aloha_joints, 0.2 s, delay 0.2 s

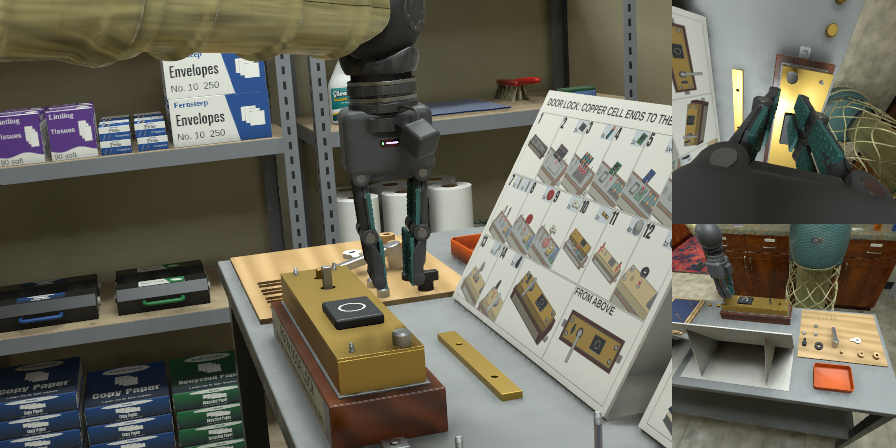R joints 111 64 70 113 -82 -85 140, 666 -345 151, 0 1 -100, -100 5 0, 22. Torso joints 643. Camera 509 -1206 381, 12 97 -21, 99 -14 -8
[1.934, 1.117, 1.213, 1.980, -1.433, -1.478, 2.446, 0.19, 0.643]

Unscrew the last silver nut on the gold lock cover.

[1.928, 1.166, 1.163, 1.976, -1.469, -1.440, 2.657, 0.19, 0.643]
